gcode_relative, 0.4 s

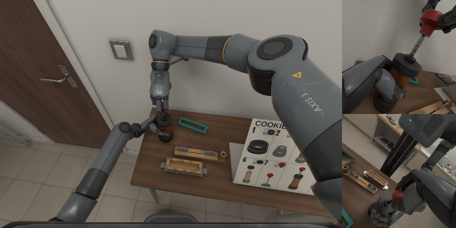R 512 24 244, -1 -2 -100, -99 13 0, 30, tips 18 22 123, 25 67 124, 6 71 124, -14 43 56. L 514 13 81, -14 -89 -44, -98 18 -4, 36, tips 17 -16 123, 25 -67 124, 6 -72 124, -14 -43 56. Base. Head 0 53. Camera 124 0 699, 61 0 -79, 0 -100 0

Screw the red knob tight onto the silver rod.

T1 G91 G1 X-5.6 Y3.7 Z-0.4 A-0.1 B-0.4 C-46.6 S15.2
T2 G91 G1 X0.0 Y0.0 Z0.0 A0.0 B0.0 C0.0 S21.8
T2 M100 (thumb) 1.0 0.0 -0.9
T2 M100 (middle) 0.0 0.0 -1.0
